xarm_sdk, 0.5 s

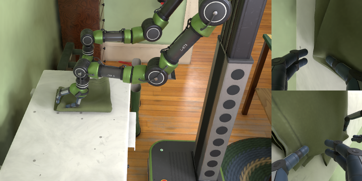R 648 -51 893, 19 64 -74, 21 71 67, 35, tips 0 -26 145, 12 25 146, -12 25 146. L 716 142 892, 70 1 -71, -71 -2 -70, 39, tips 0 29 145, 12 -28 147, -12 -28 147. Base. Camera 393 1362 1929, -2 -79 -61, -100 0 4
right.set_servo_cartesian([648.0, -51.1, 893.2, 138.0, -0.2, 163.7])
right.set_gripper_position(234)
right.move_thumb(0.0, -26.5, 145.4)
right.move_index(11.5, 25.4, 146.4)
right.move_middle(-11.5, 25.3, 146.2)
left.set_servo_cartesian([715.9, 142.3, 891.9, -135.2, -0.3, -88.7])
left.set_gripper_position(265)
left.move_thumb(0.0, 28.7, 145.5)
left.move_index(11.5, -27.9, 146.6)
left.move_middle(-11.5, -27.7, 146.9)
base.move(0.0, 0.0, 0.0)

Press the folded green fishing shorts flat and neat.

right.set_servo_cartesian([647.9, -51.3, 888.5, 138.0, -0.3, 163.7])
right.set_gripper_position(235)
right.move_thumb(0.0, -27.3, 145.0)
right.move_index(11.5, 25.6, 146.4)
right.move_middle(-11.5, 25.4, 146.2)
left.set_servo_cartesian([715.2, 143.1, 889.2, -135.1, -0.3, -88.7])
left.set_gripper_position(314)
left.move_thumb(0.0, 36.1, 146.3)
left.move_index(11.5, -28.2, 146.5)
left.move_middle(-11.5, -27.6, 146.8)
base.move(0.0, -0.2, 0.0)
